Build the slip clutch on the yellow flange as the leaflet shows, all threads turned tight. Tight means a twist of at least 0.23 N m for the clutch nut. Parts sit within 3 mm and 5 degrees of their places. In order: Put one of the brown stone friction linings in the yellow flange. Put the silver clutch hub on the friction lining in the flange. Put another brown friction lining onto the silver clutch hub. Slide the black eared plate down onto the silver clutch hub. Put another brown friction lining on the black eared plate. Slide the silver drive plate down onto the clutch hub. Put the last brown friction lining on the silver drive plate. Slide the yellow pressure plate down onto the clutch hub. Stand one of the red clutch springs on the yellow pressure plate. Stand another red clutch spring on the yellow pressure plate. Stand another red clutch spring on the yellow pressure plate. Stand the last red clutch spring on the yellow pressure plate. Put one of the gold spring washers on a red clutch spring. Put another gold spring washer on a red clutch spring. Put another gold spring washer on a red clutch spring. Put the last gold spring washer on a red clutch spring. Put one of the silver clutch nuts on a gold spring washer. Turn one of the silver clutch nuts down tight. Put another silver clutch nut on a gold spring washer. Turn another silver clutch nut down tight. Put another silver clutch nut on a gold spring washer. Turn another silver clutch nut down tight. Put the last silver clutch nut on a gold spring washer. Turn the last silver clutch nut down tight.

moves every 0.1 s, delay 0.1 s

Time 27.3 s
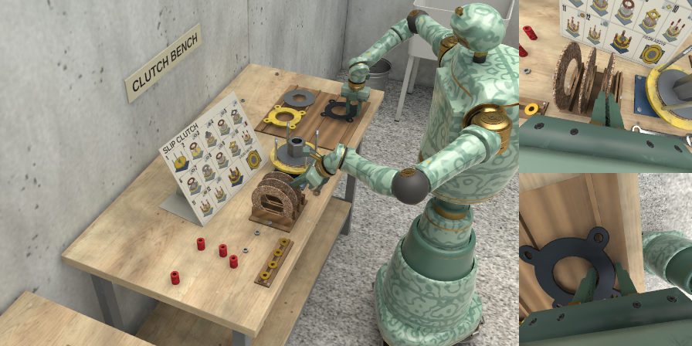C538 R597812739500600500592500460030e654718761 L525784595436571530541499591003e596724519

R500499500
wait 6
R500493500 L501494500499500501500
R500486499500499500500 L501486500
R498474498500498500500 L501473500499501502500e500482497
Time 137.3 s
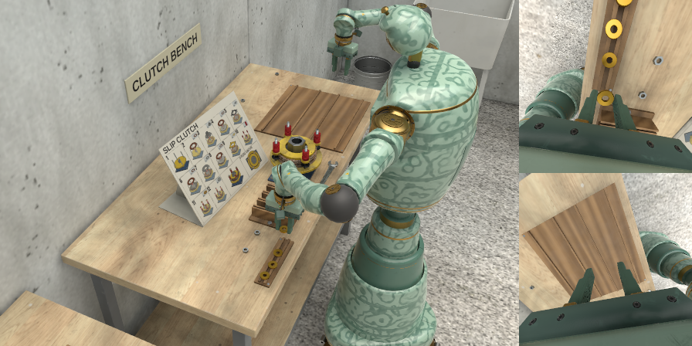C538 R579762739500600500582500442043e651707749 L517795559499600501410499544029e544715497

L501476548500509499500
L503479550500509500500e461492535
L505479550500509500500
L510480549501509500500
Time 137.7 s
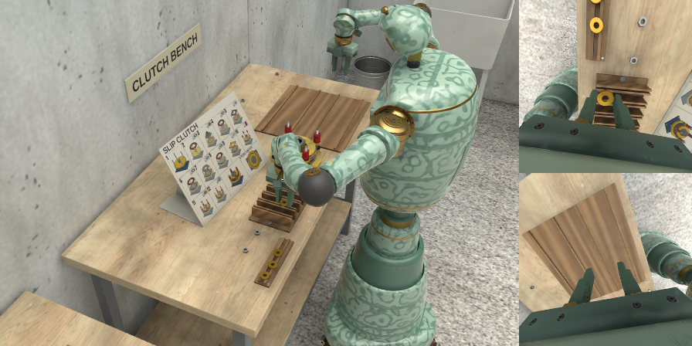C538 R579762739500600500582500442043e651708749 L518784579500600500417500555029e528711512

L513479548501509500500
L518479545501509500500
L522478545501510499500
L524479544501510499500
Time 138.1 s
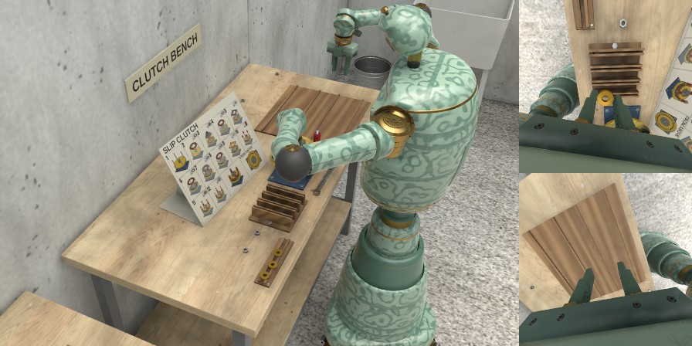C538 R579762739500600500582500442043e651707749 L525776599500600501425499566029e516705531

L523481544500509500500
L522486546500509500500
L519492546501509500500
L515498541501508499500
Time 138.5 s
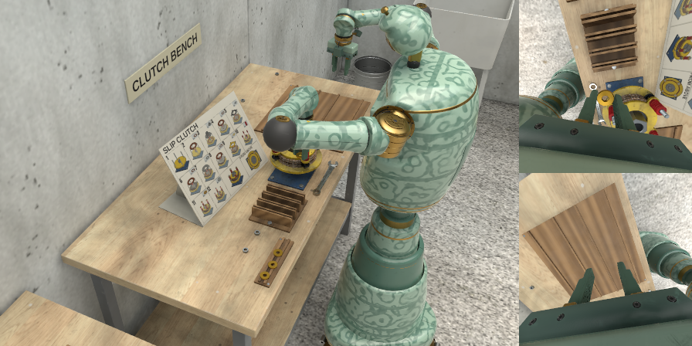C538 R579762739500600500582500442043e651707749 L535769618500600500435500576029e511699554

L510502534501506499500
L506506522501504500500
L503507511
L501505503501501500500
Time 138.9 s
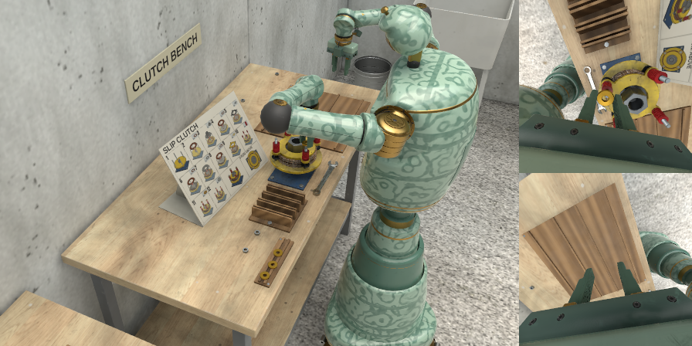C538 R579762739500600500582500442043e651707749 L539770631501600500441500581029e511700566

hold
hold
L500499500
hold
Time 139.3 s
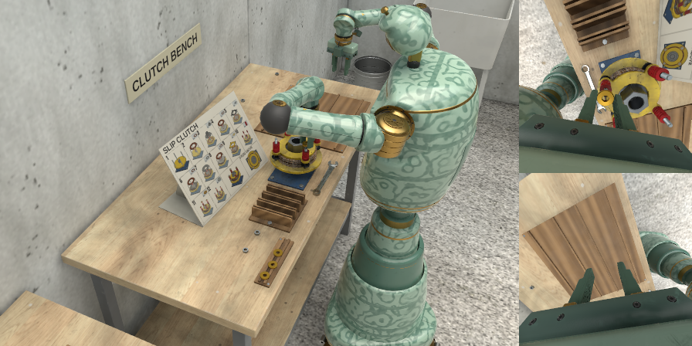C538 R579762739500600500582500442043e651708749 L539771631501600501442499581029e511701565

hold
hold
L500502500
L500505500499500500500
L500507500
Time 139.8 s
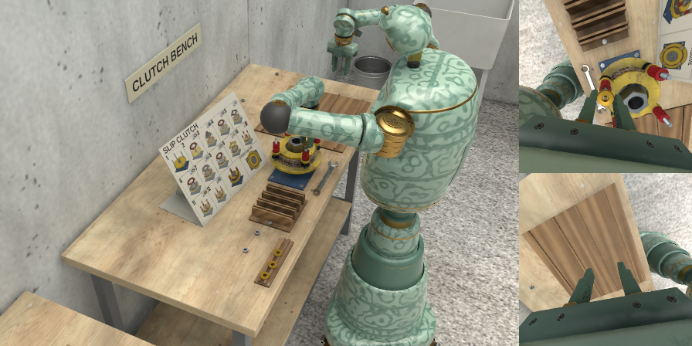C538 R579762739500600500582500442043e651708749 L539771632501600501442500581029e511701566

L501507500
L501508499
L500510499
L500509500
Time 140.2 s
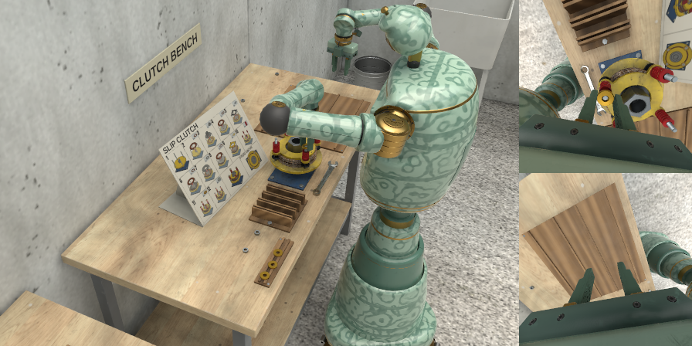C538 R579762739500600500582500442043e651708749 L539775631501600500442500581029e510704567

L500507500500500500510
L501504500
hold
hold
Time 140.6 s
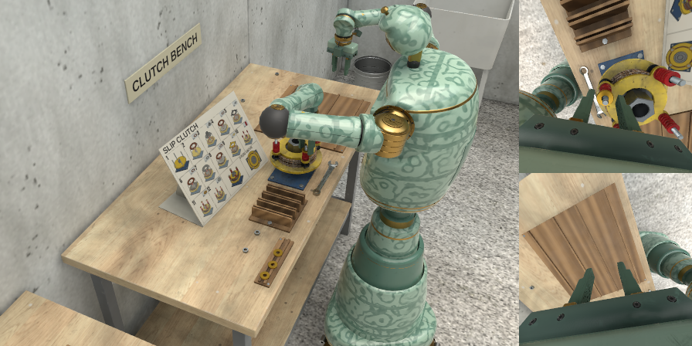C538 R579762739500600500582500442043e651708749 L539778632501600500442500581039e510705567

hold
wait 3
L500494499
L500488499
L500480498
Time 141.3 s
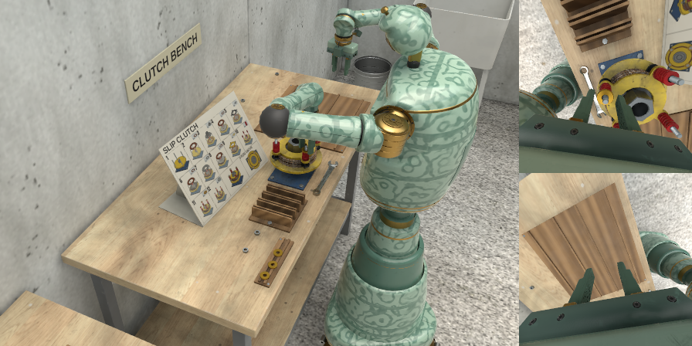C538 R579762739500600500582500442043e651708749 L539775631501600500442500581039e510704567

L499475496500499500505
L496480487500498500500
L493489476500497500500
L488497463500495500500
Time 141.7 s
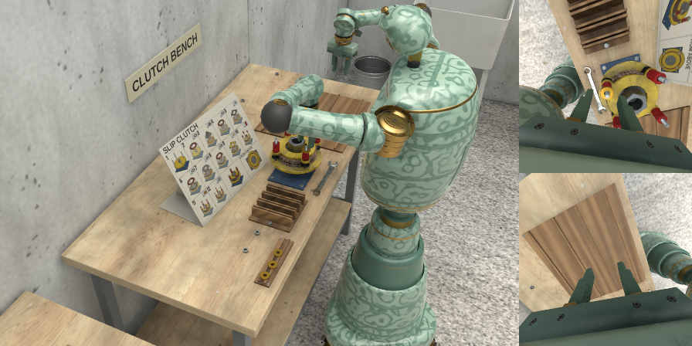C538 R579762739500600500582500442043e651708749 L537767626501600501440500580044e511698560

L484502455500493500500
L482508454500493500500
L480513454499493500500
L478516455499493500500
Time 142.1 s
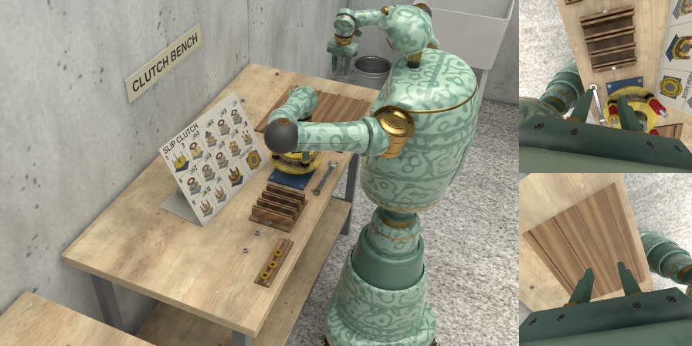C538 R579762739500600500582500442043e651708749 L529770607500600501432500573044e514702537

L477517455499493500500
L478517454500493500500
L480517454500493501500
L483517454499493501500
